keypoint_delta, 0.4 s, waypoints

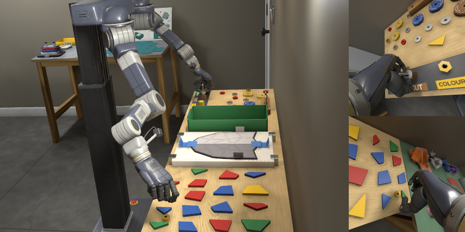R -92 702 1068, 0 100 0, 73 0 -69, 24, tips 16 20 106, 17 74 108, 6 44 74, -10 40 66, -22 39 60. L 91 731 2105, -17 98 2, -98 -17 -12, 13, tips 18 -27 107, 17 -65 108, 7 -45 63, -10 -42 56, -22 -42 51. Base. Camera 775, -3 38 93, 100 8 0

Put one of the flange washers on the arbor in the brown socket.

R500500499497501504503501498t500500501i500500500m500500500l500500500 L500499500493499500507501502t499506501i500494500m500500500r500501500l501501500 B500500500
